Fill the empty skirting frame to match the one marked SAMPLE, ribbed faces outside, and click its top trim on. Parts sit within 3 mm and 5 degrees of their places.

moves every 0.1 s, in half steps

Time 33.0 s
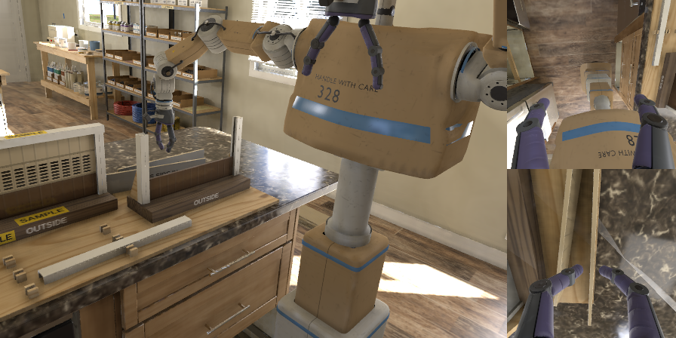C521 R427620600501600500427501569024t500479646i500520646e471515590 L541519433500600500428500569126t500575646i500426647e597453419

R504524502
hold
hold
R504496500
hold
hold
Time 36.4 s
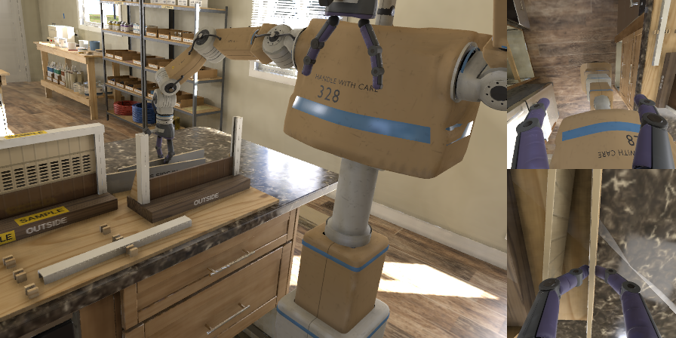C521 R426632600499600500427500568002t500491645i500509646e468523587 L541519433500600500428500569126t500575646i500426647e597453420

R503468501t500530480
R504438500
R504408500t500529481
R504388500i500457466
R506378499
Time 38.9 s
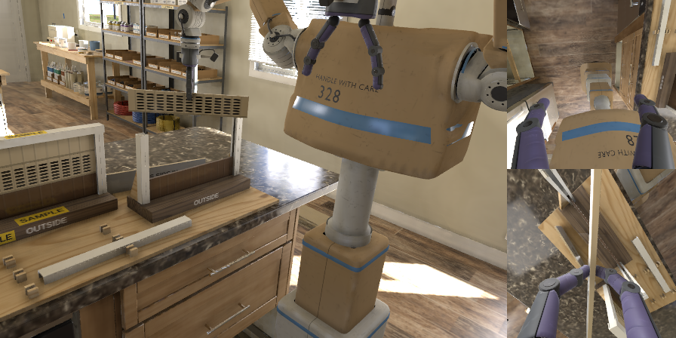C521 R454562566501600501518500402001t500492644i500509646e499472591 L541519433500600500428500569126t500575646i500426647e597453420

R527502471501416497500
R527504471501418497500e488512503
R524502474501432495500e482518506
R518500483501450495500
R513498490501470497500
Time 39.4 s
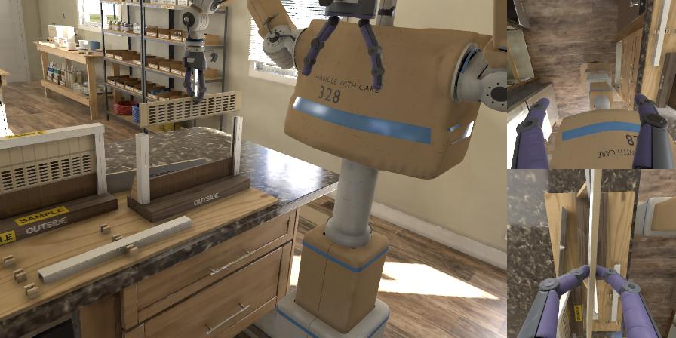C521 R459563560502600503569500427001t500492644i500509646e497474591 L541519433500600500428500569126t500575646i500426647e597453420

hold
hold
hold
hold
R501504502497500495500
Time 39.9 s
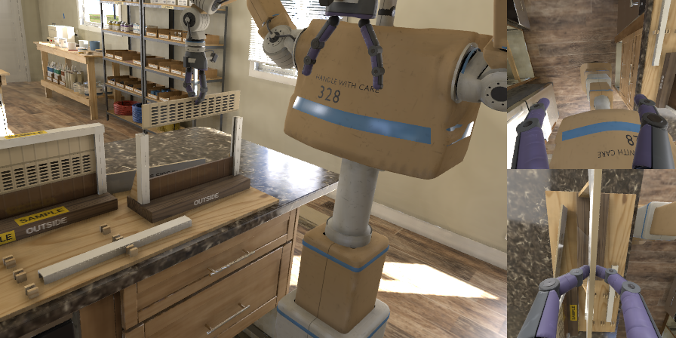C521 R460563560503600503573500431001t500492644i500509646e497474591 L541519433500600500428500569126t500575646i500426647e597453420

R499510503492502491500
R501516502493502492500
R503516501498500497500
R502514496
R499510494
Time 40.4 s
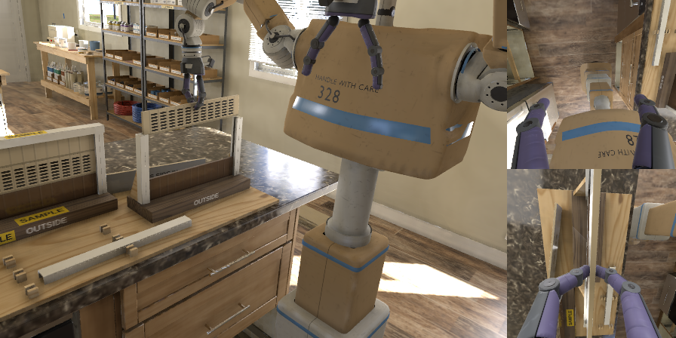C521 R459568560508600499572494431001t500492644i500509646e493476592 L541519433500600500428500569126t500575646i500426647e597453420

R500512496499500503500
R503516498498500504500
R506522503496500505500
R507522505494500506500
R506514503
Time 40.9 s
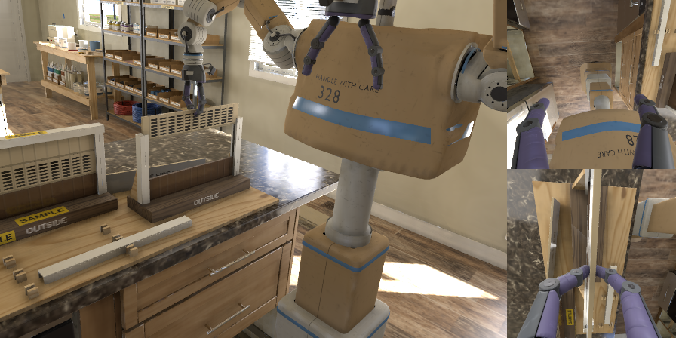C521 R459574560505600496572494431001t500492644i500509646e493480594 L541519433500600500428500569126t500575646i500426647e597453420

R505504501
hold
R504496500
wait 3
R504496502
hold
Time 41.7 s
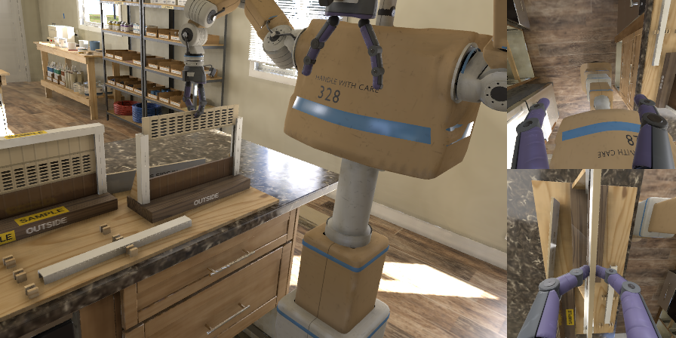C521 R459574560505600496572494431001t500492644i500509646e494480595 L541519433500600500428500569126t500575646i500426647e597453420

hold
hold
R504514500
R504534500
R503558498t500528482i500456465
R504574500
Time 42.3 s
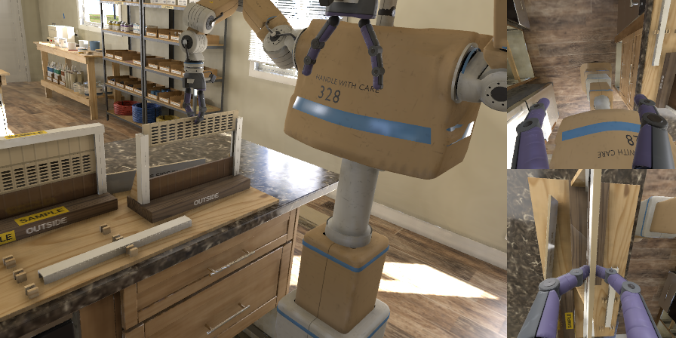C521 R459581560505600496572494431001t500492644i500509646e490484595 L541519433500600500428500569126t500575646i500426647e597453420

R504582500
R504580500
R504570500
R504556500
R504538500
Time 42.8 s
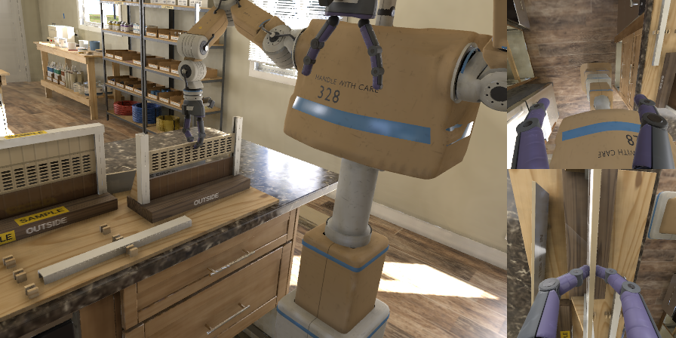C521 R459601560505600496572493431001t500492644i500509646e481495594 L541519433500600500428500569126t500575646i500426647e597453420

R503520501
R503506501
R504500500
hold
hold
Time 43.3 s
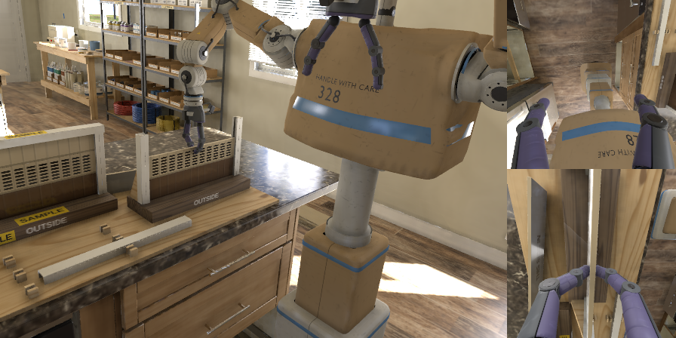C521 R459604560505600496572494431001t500492644i500509646e480496594 L541519433500600500428500569126t500575646i500426647e597453420

R503496501
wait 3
R504498500t500525486i500461472
Rt500511495i500481491
Rt500499500i500501500
Rt500497500i500502500
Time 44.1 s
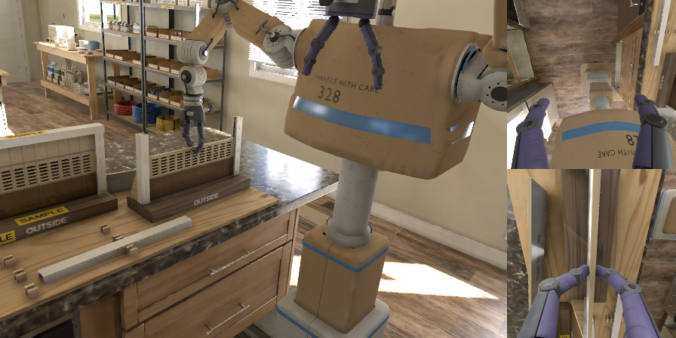C521 R459604560505600496572494431005t500490645i500511646e480496594 L541519433500600500428500569126t500575646i500426647e597453420

R503500501t500496500i500504500
Rt500491500i500509500
Rt500491501i500509500
Rt500494501i500506500
hold
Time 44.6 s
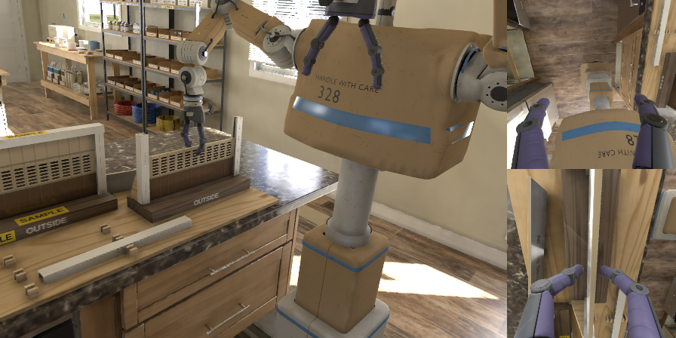C521 R459605560505600496572494431023t500480646i500520646e480496594 L541519433500600500428500569126t500575646i500426647e597453420

hold
R503494501
R504478500505500504500
R504458500508500509500
R504428500507500508500
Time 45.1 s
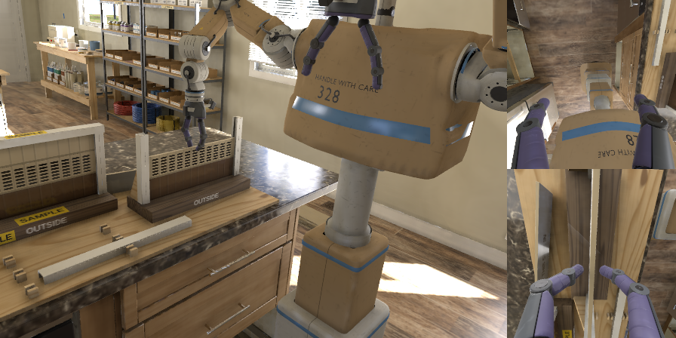C521 R459601560502600499572498431024t500480646i500520646e481494594 L541519433500600500428500569126t500575646i500426647e597453420

R504398500
R494382506
R480382514500502500500
R449412532500508500500
R419452552499514498500
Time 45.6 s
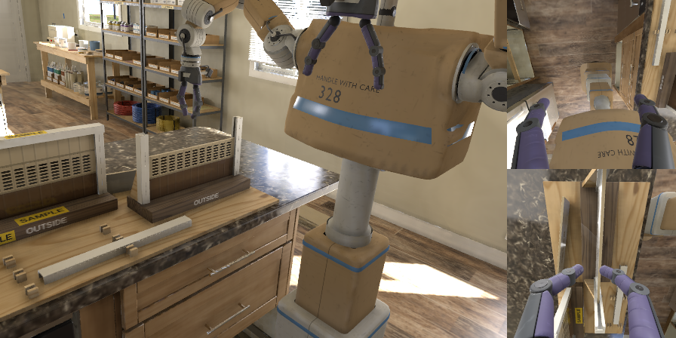C521 R452574564499600500570500428024t500480646i500520646e492481594 L541519433500600500428500569126t500575646i500426647e597453420

R402500562499516498500
R405536560500514500500
R428572547501510502500
R454600532502506503500
R471618522502504503500
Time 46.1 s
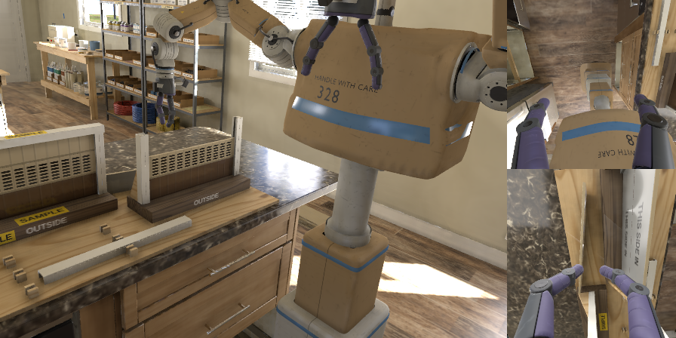C521 R432590576501600499563499422024t500480646i500520646e479491591 L541519433500600500428500569126t500575646i500426647e597453420

R476622519502504503500
R478620518502504503500
R480616516501504502500
R486594512
R491568508502502503500
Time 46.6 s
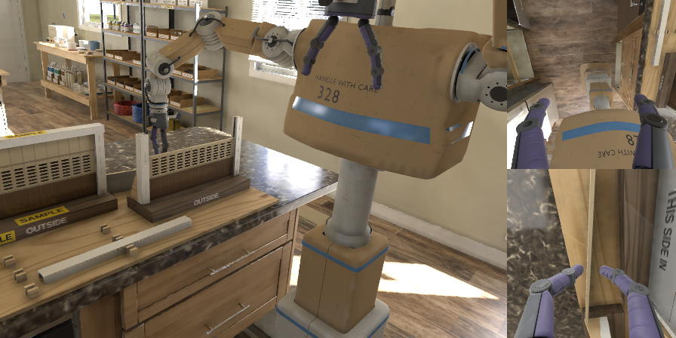C521 R426619580501600499560499420024t500480646i500520646e469512588 L540519433500600500428500569126t500575646i500426647e597453420

R498534504
hold
R504498502
R504498502500500500500
R503498501
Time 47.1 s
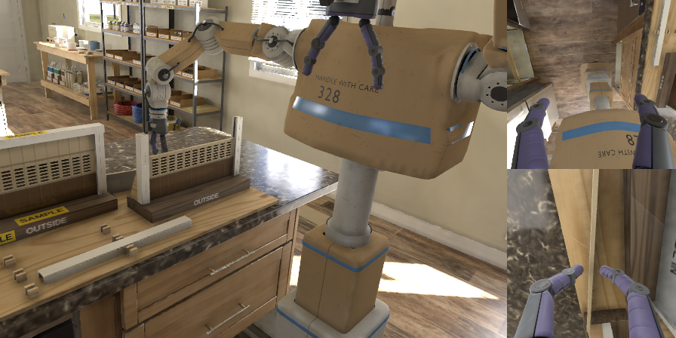C521 R426622580500600500560500420024t500480646i500520646e468516587 L541519433500600500428500569126t500575646i500426647e597453420

hold
hold
R503504498
R503516498
R503528498
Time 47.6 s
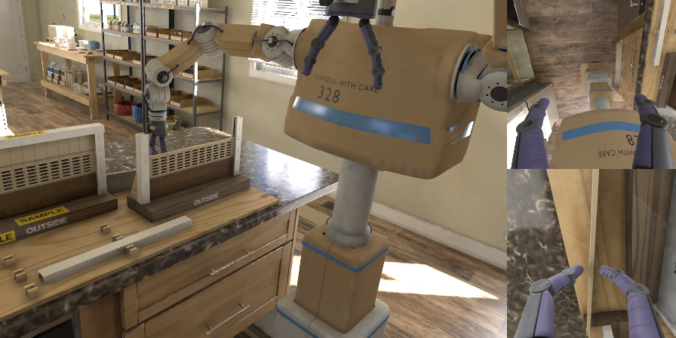C521 R425624580500600500560500420024t500480646i500520646e468518587 L541519433500600500428500569126t500575646i500426647e597453420

R504534500
R504532500
R504526500501500502500
R504514500
hold
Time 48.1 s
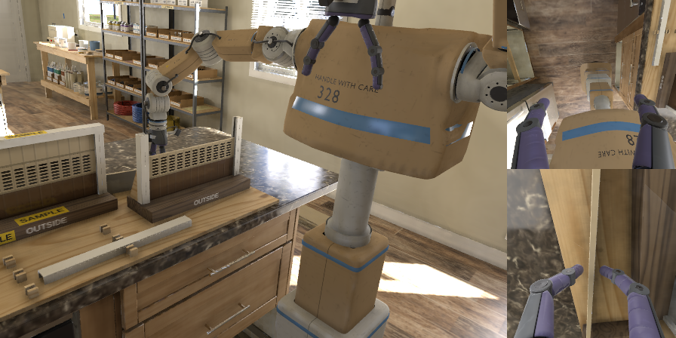C521 R425631580500600500560500420024t500480646i500520646e467524585 L541519433500600500428500569126t500575646i500426647e597453420

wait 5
R503496498
hold
hold
hold
Rt500505500i500496500
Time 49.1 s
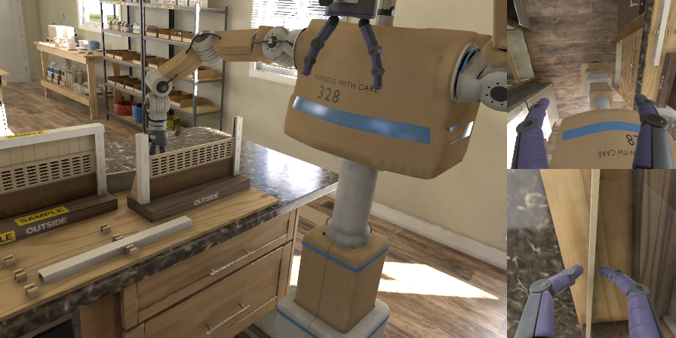C521 R425632580500600500560500420024t500480646i500520646e467524585 L541519433500600500428500569126t500575646i500426647e597453420

hold
Rt500505500i500496500
Rt500505500i500496500
Rt500505500i500496500
Rt500505500i500496500
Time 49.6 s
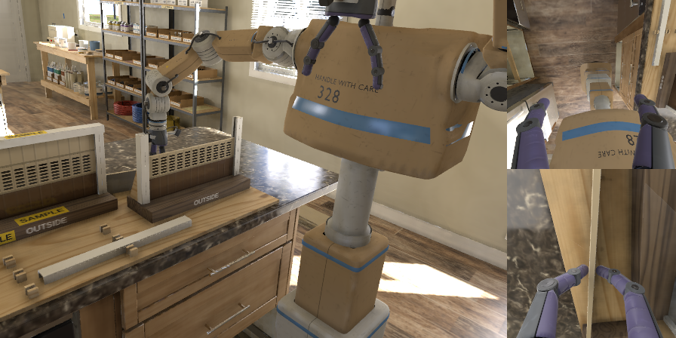C521 R425632580500600500560500420009t500488646i500514646e467524585 L541519433500600500428500569126t500575646i500426647e597453420

Rt500505500i500496500
Rt500505500i500496500
Rt500503498i500495498
Rt500515492i500476488
Rt500526483i500461473
Rt500530479i500457467
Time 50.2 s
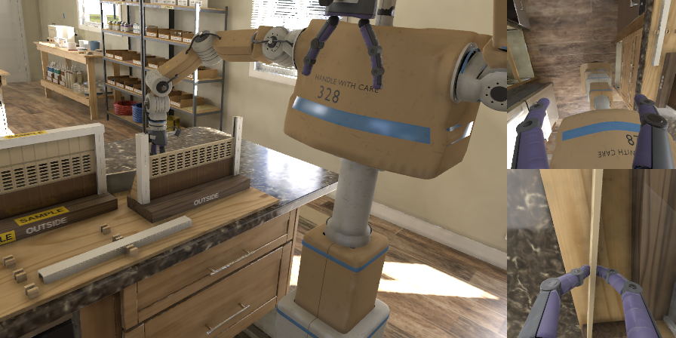C521 R425632580500600500560500420002t500492645i500511646e467524585 L541519433500600500428500569126t500575646i500426647e597453420

R504488500i500458468
R504468500t500530480i500457468
R504442500t500529481
R504410500
R508386498
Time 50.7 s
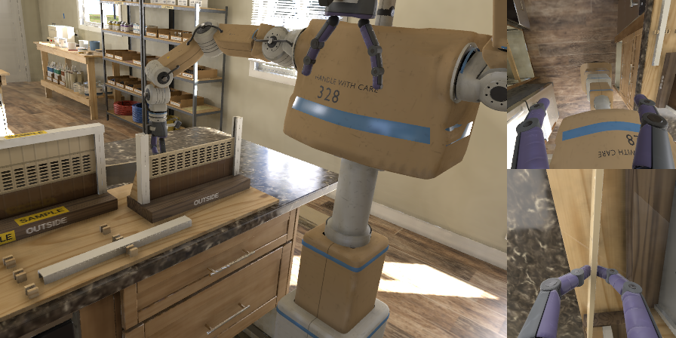C521 R425624580500600500560500420001t500493644i500511645e468516587 L541519433500600500428500569126t500575646i500426647e597453420

R515372494
R520370491
R523370489
R524370486
R526374485
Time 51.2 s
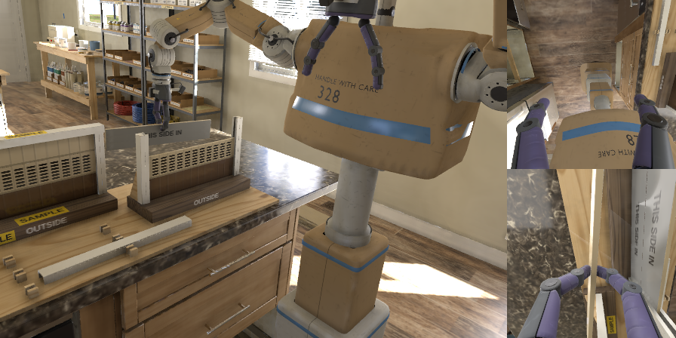C521 R429589577499600501560501420001t500493644i500511645e477494590 L541519433500600500428500569126t500575646i500426647e597453420

R528370484
R529370486499498498500e537424483
R529380483499484498500e537424476
R533408481499456498500
R532442479499430498500
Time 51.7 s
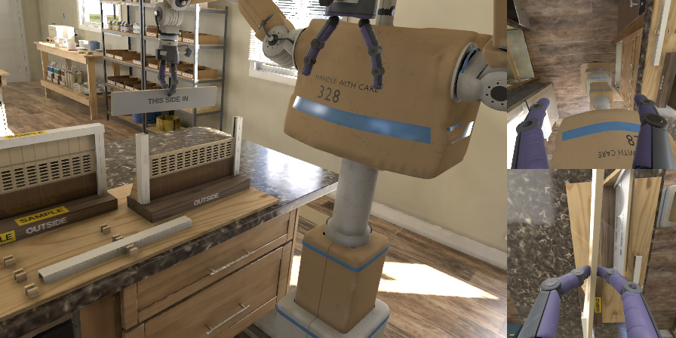C521 R436560573499600501570501429001t500493644i500511645e488475588 L541519433500600500428500569126t500575646i500426647e597453420

R528474484499416498500
R527494487499412498500
R525504488499412498500e508496502
R526504485499408498500e508496502
R526502485500410500500
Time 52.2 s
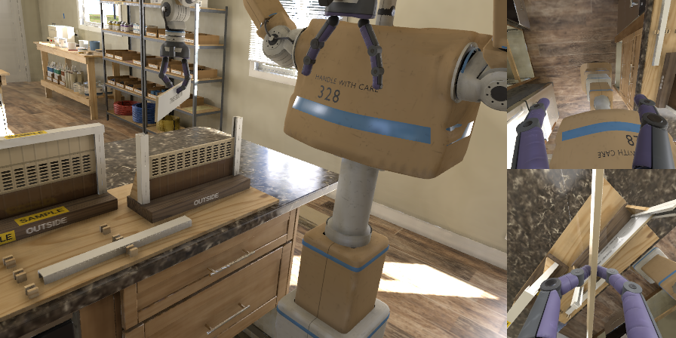C521 R441558570500600500600500492001t500493644i500511645e493471587 L541519433500600500428500569126t500575646i500426647e597453420

R527502487500412500500
R527502487500410500500e508498502
R525502488500410500500e504510511
R524502486500410500500e505516516
R527504487500410500500e503510510
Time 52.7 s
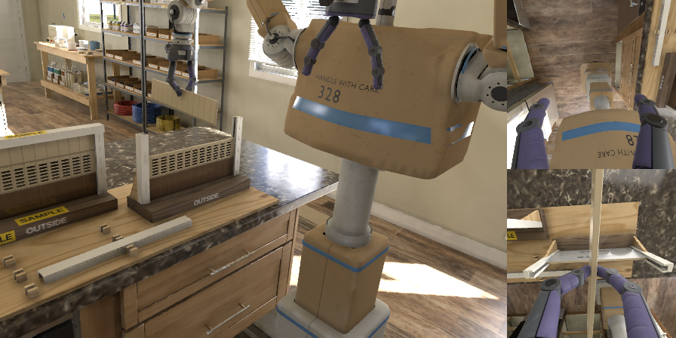C521 R448560566500600500570500572001t500493644i500511645e496471589 L541519433500600500428500569126t500575646i500426647e597453420

R527504487500410500500
R527502487500410500500e506502506
R526502485498410501500e504514514
R526504485498408501500e506514515
R525504488498410501500
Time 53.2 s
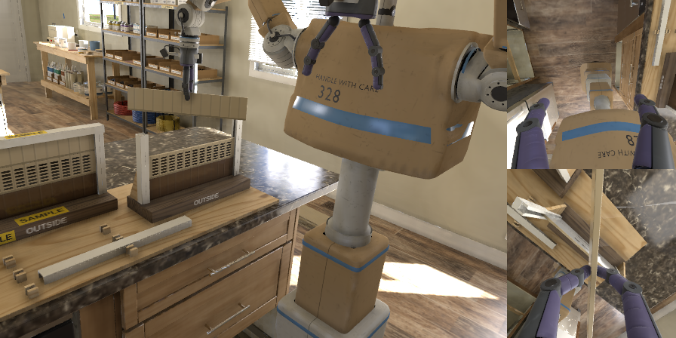C521 R453561563499600499504501600001t500493644i500511645e498473592 L541519433500600500428500569126t500575646i500426647e597453420

R525502488499412503500
R525502488499414503500e508512514
R523502489499422503500e504522519
R518500492499444503500e504518514
R513500495499466503500e504506507
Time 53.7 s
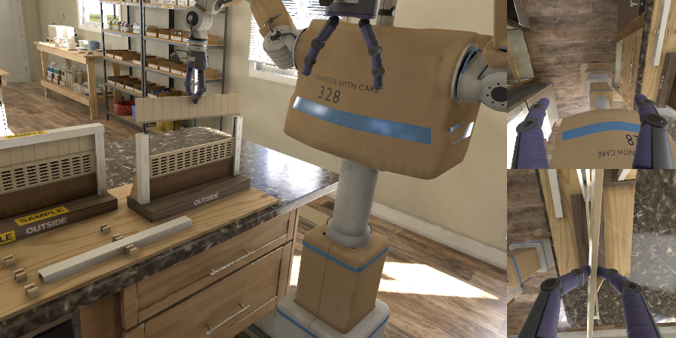C521 R459563560497600498433500574001t500493644i500511645e501476595 L541519433500600500428500569126t500575646i500426647e597453420

R508498498498484501500i500457467
hold
hold
R507504500504500507500
R512512500509498511500
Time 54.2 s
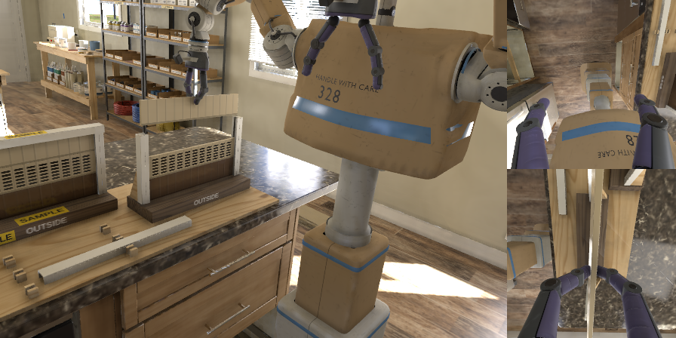C521 R459564559495600498427498569001t500493644i500511645e502476595 L541519433500600500428500569126t500575646i500426647e597453420

R512514500
R507516500502500503500
R506514503
R507512505
R506512503
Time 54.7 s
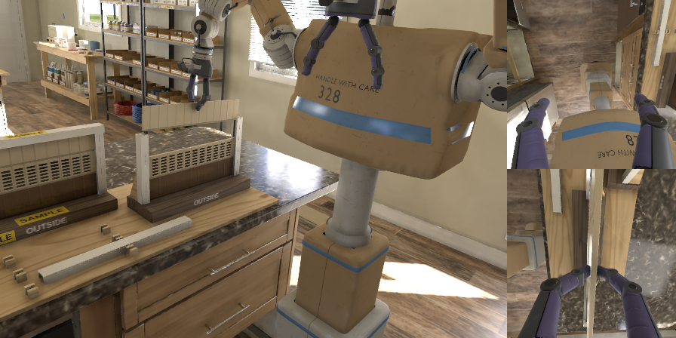C521 R460568560492600500427494568001t500493644i500511645e501478596 L541519433500600500428500569126t500575646i500426647e597453420

R504516500502500499500
R502520496504500495500
R500522496506500494500
R500516496
hold
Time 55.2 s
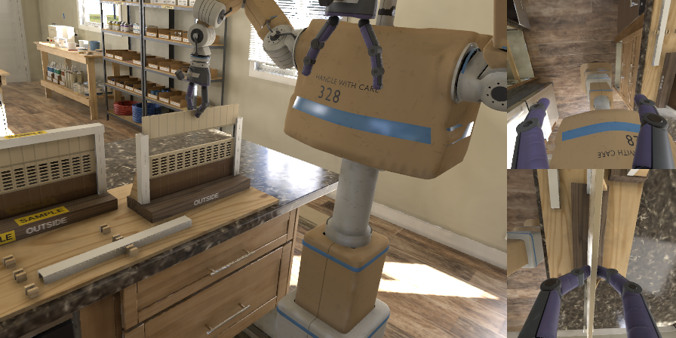C521 R460574559495600503427494568001t500493644i500511645e494480595 L541520433500600500428500569126t500575646i500426647e597453420

hold
hold
R505514501
R504534502
R504546502
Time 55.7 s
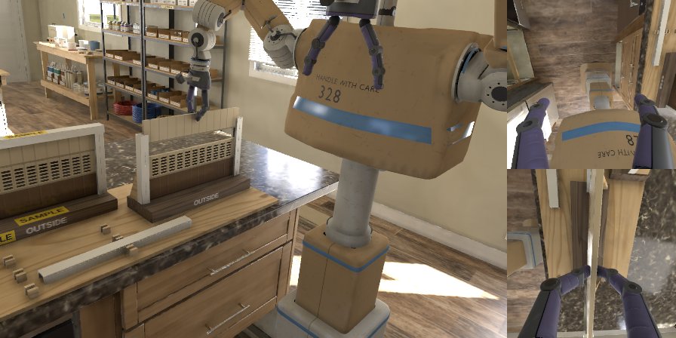C521 R460578559495600503427494568001t500493644i500511645e492482595 L541519433500600500428500569126t500575646i500426647e597453420

R503548501
R504538500
R504522500
R504508500501500502500
hold
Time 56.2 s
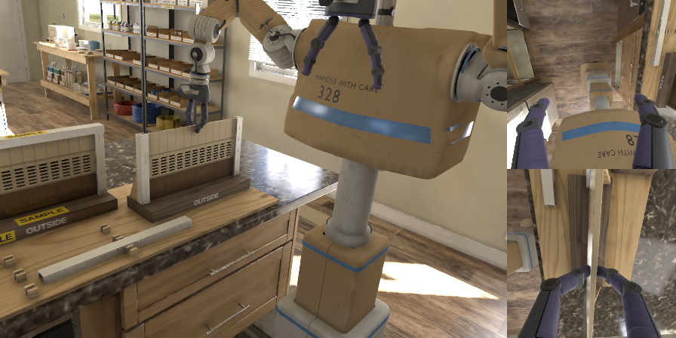C521 R460586560495600503427494568001t500493644i500511645e488487595 L541519433500600500428500569126t500575646i500426647e597453420

hold
hold
Rt500522488i500464477
Rt500508496i500486494
Rt500499500i500501500
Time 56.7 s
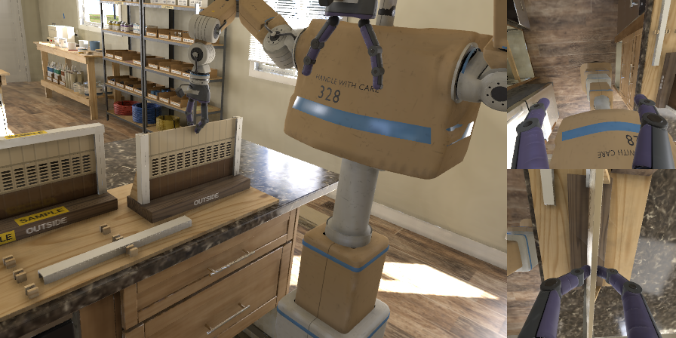C521 R460586560494600504427493568002t500493645i500511646e488487595 L541519433500600500428500569126t500575646i500426647e597453420

R504498500t500497500i500503500
Rt500496500i500504500
Rt500489500i500508500
Rt500490501
Ri500504501
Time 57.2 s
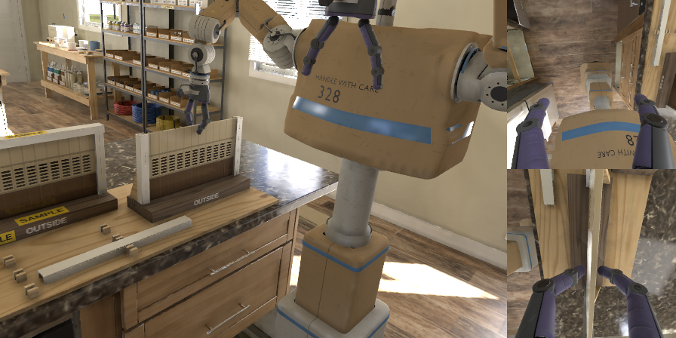C521 R460587560495600504427494568021t500482645i500519646e488487595 L541519433500600500428500569126t500575646i500426647e597453420

hold
hold
R503494501499500498500
R503482501495500496500
R503470501492500491500
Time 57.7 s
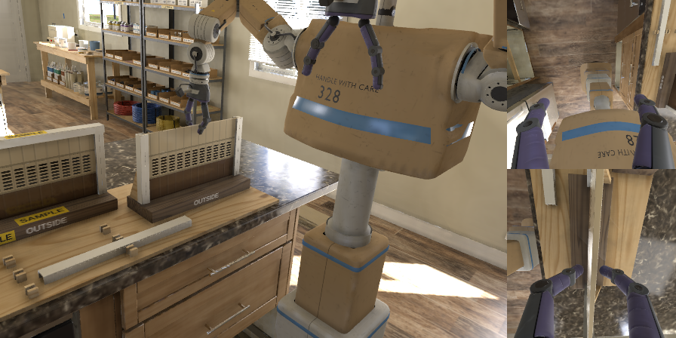C521 R460585560496600502427496568024t500480646i500520647e489486596 L541519433500600500428500569126t500575646i500426647e597453420

R503454501
R504442500
R504446500
R504462500
R502480499
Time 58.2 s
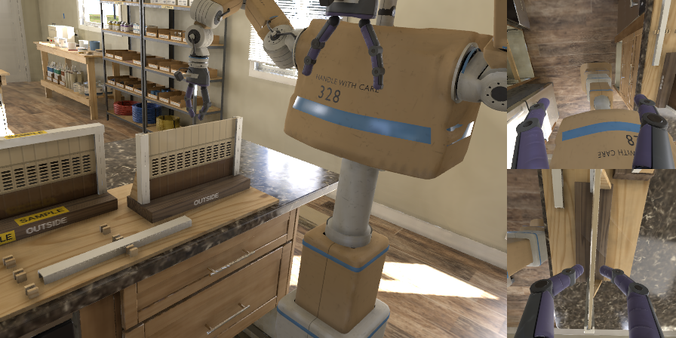C521 R461575560499600500427499568024t500480646i500520647e495480595 L541519433500600500428500569126t500575646i500426647e597453420

R503490501
R503496501
hold
hold
B503502500
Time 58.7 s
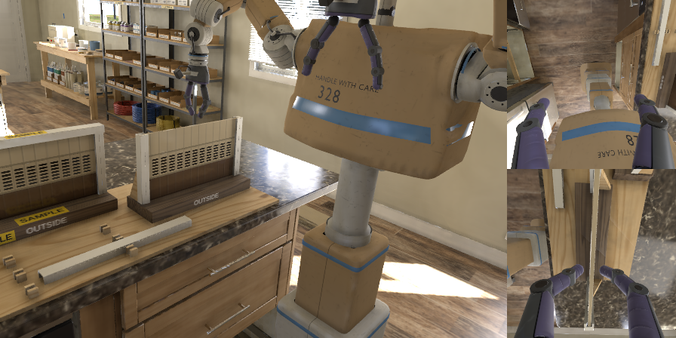C521 R460573560499600500427499568024t500480646i500520647e495480595 L541519433500600500428500569126t500575646i500426647e597453420

B508505500
B514508500
B519511500
B525514500
B530517500
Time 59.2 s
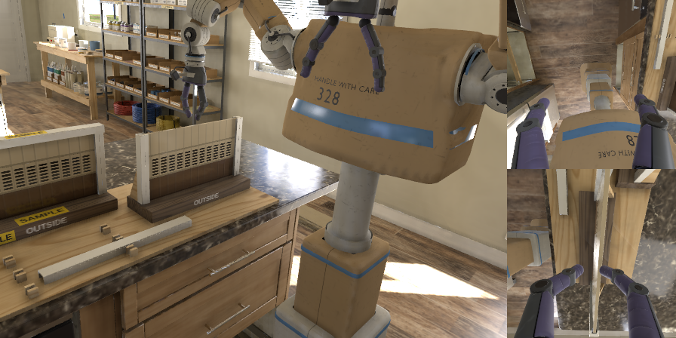C521 R458573551499600500427499568024t500480646i500520647e493480586 L539519424500600500428500569126t500575646i500426647e595453411

B535520501
B538523501
B542525500
B545526500
B549528501
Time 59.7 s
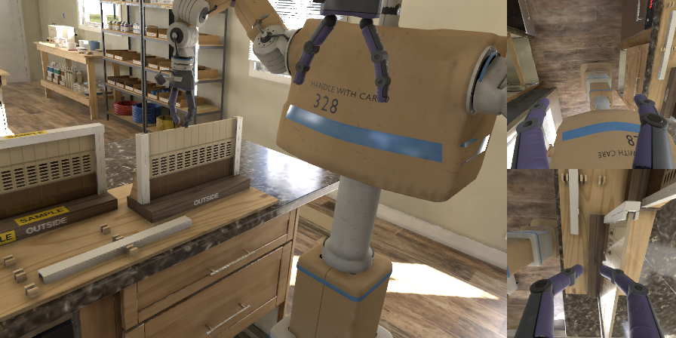C521 R453573528499600500427499568024t500480646i500520647e487480563 L533519401500600500428500569126t500575646i500426647e589453388

B550529501
B550529500
B550529500
B550530500
B549529501
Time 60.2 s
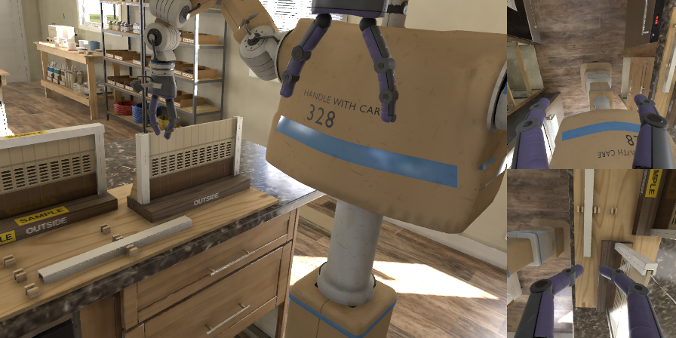C521 R445573499499600500427499568024t500480646i500520647e480480534 L526519372500600500428500569126t500575646i500426647e582453359

B546527501
B543525500
B541523500
B536520500
B532518500
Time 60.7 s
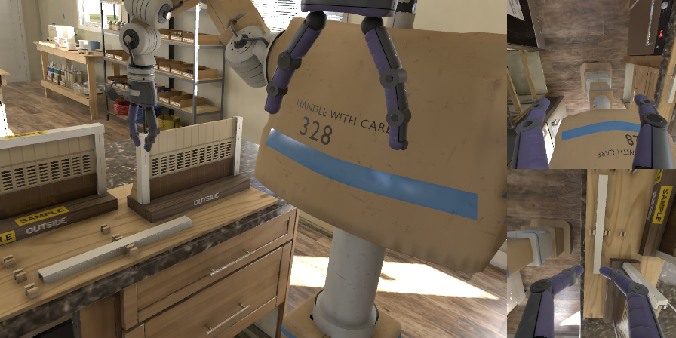C521 R439573474499600500427499568024t500480646i500520647e474480510 L520519347500600500428500569126t500575646i500426647e576453335

B527516500
B521513501
B516510501
B509505500
hold
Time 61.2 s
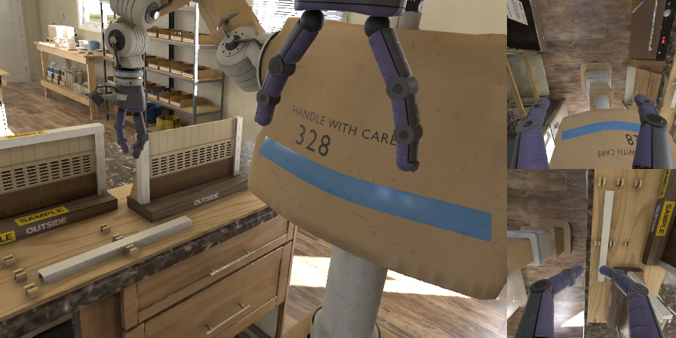C521 R437573462499600500427499568024t500480646i500520647e472480498 L518519336500600500428500569126t500575646i500426647e574453324

hold
hold
hold
hold
R501504497500514500500t500493500i500507500
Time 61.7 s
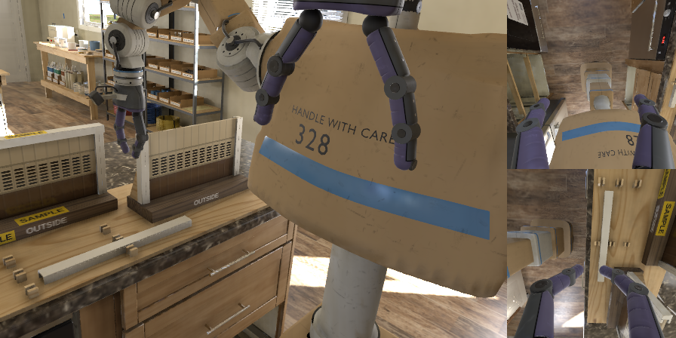C521 R436573463499600500427499568024t500480646i500520647e471480498 L518519336500600500428500569126t500575646i500426647e574453323

R498516504500532500500t500486500i500514500
R493530508500556500500
R492540509500574500500
R492546509500586500500
R492550509500590500500 L504498500
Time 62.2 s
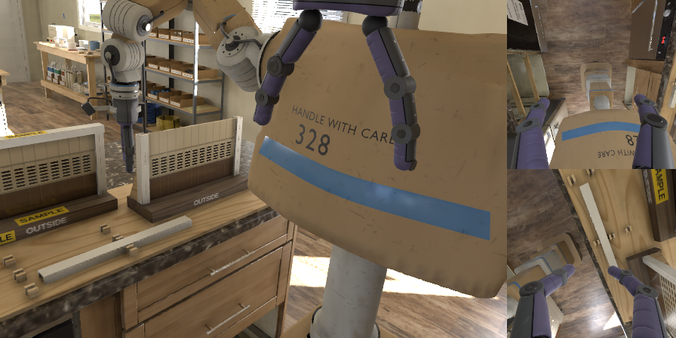C521 R434582464500600500470500595051t500466646i500533647e466485499 L517519336500600500428500569126t500575646i500426647e574453323

R489550509501590502500
R489548509501590502500
R489546509501590502500
R490550510499592503500
R489548509499590503500
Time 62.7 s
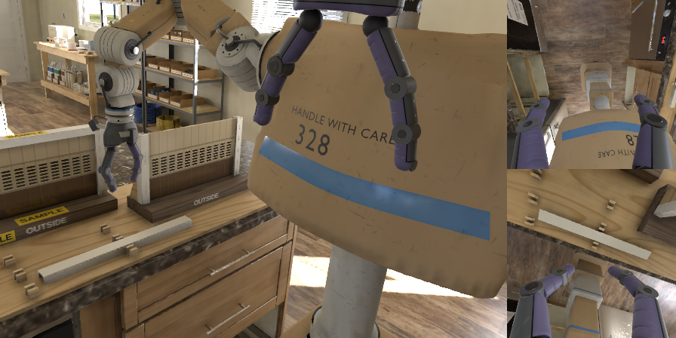C521 R430596466501600500549500587052t500466646i500534647e460493498 L517519336500600500428500569126t500575646i500426647e574453323

R489548509501590502500
R490548510501590502500
R490550510501590502500
R489550509501592502500
R489550509501590502500
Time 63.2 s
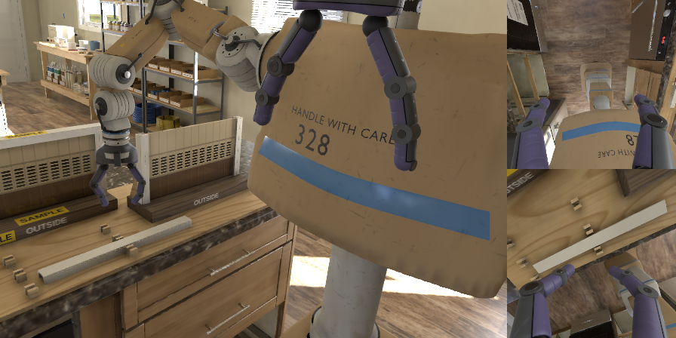C521 R427608469501600500595499532052t500466646i500534647e454502497 L517519336500600500428500569126t500575646i500426647e574453323

R489552509501590502500
R492556509501590502500
R495568507499588503500
R498576504499580503500
R499570503501564502500
